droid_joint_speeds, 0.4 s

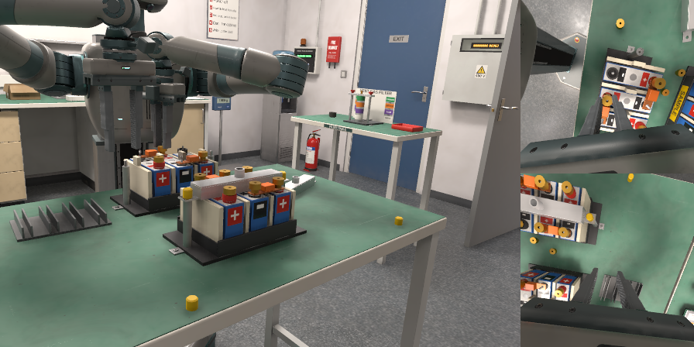R joints 111 32 -97 101 -72 91 -127, 584 -140 203, 0 0 -100, 26 -97 0, 44. L joints 93 11 -74 137 -76 99 -110, 322 11 146, 0 0 -100, 84 54 0, 23. Torso joints 649. Base. Camera 1440 -287 378, -85 46 -26, 47 88 5

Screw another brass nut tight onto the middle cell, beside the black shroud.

[0.00, 0.00, 0.00, 0.00, 0.00, 0.00, 0.00, 0.65, 0.00, 0.01, 0.00, 0.01, -0.01, -0.01, 0.01, 0.73, 0.000, 0.000, 0.000, 0.000]
